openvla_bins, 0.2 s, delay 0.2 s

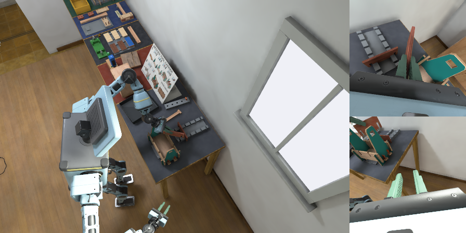R -56 560 1517, 46 -43 78, 86 45 -25, 27. L -26 110 1747, 77 47 42, -26 84 -48, 8. Base. Camera 1791, 0 -48 -87

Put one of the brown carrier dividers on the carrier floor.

128 128 128 128 128 128 63 114 131 129 128 114 103 0 128 128 128
